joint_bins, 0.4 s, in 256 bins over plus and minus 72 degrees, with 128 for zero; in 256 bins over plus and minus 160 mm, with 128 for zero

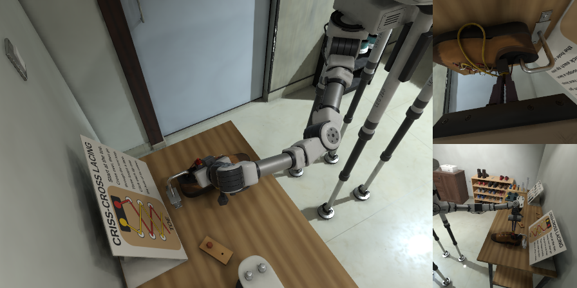R joints -51 68 53 59 80 99 -105, 849 149 934, 12 -73 -67, 99 16 0, 6. Torso joints 634. Camera 981 686 1734, -20 -59 -78, -92 39 -6

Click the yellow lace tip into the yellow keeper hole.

128 127 128 127 128 128 129 48 128
